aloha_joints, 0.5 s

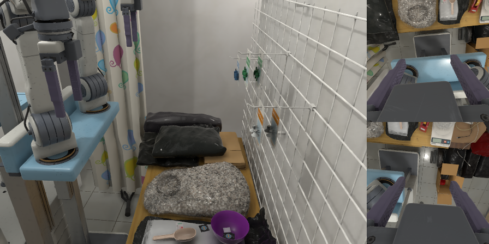R joints 48 -9 90 0 99 -48, 456 -382 679, 0 0 -100, 0 -100 0, 80. L joints -32 -5 74 0 111 32, 506 41 736, 0 0 -100, 0 -100 0, 80. Torso joints 802. Camera 738 -932 918, -5 89 -45, 100 6 0
[-0.566, -0.083, 1.291, 0.000, 1.933, 0.566, 1.00, 0.840, -0.163, 1.577, 0.000, 1.727, -0.840, 1.00, 0.802]

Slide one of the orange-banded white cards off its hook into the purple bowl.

[-0.566, -0.084, 1.297, 0.000, 1.928, 0.566, 1.00, 0.840, -0.163, 1.583, 0.000, 1.722, -0.840, 1.00, 0.752]
